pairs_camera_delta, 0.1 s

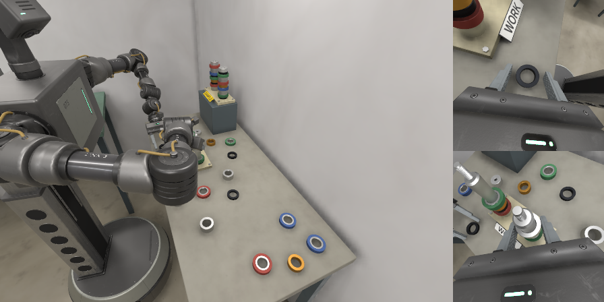R -129 -22 930, 20 14 97, 95 20 -23, 47. L -322 -31 1078, 31 95 -5, -89 27 -37, 65. Base. Camera 667, 1 -78 -62

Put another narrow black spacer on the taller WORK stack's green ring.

R: position x=+0 y=+27 z=+20 rotation rx=+0.2 ry=+0.1 rz=+0.0 grip=-10 | L: position x=+0 y=+1 z=+1 grip=-28 | base forward=+0 left=+0 turn_left=+0.0
